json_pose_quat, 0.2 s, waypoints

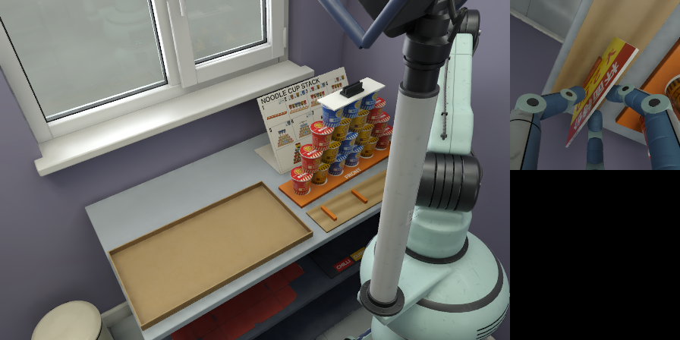R 346 -419 108, 1 -1 -100, 100 0 1, 26, tips 0 -21 146, 19 11 147, -18 11 147. Base. Camera -333 659 1014, 65 -39 -65, -55 -84 -4
{"arm": {"position": [0.346, -0.419, 0.108], "rotation": [0.006, 0.708, 0.707, 0.001], "gripper": 0.026, "thumb": [0.000, -0.021, 0.146], "index": [0.019, 0.011, 0.147], "middle": [-0.018, 0.011, 0.147]}, "base": [0.000, 0.000, 0.000]}

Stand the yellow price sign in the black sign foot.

{"arm": {"gripper": 0.017, "thumb": [0.000, -0.016, 0.146], "index": [0.014, 0.009, 0.147], "middle": [-0.014, 0.008, 0.147]}}
